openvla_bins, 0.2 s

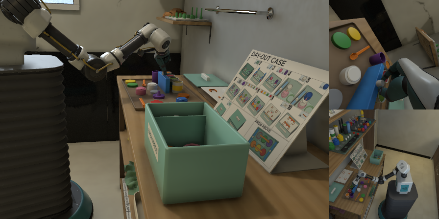R -2 -189 1442, 29 80 53, -27 -47 84, 5, tips 14 32 124, 16 60 125, 7 44 67, -10 40 59, -21 40 54. Base. Camera 1186, 4 -94 -34

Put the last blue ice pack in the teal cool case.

128 128 129 128 128 128 0 128 128 128 128 128 128 128 128 128 128 128 128 128 128 128 128 128 128
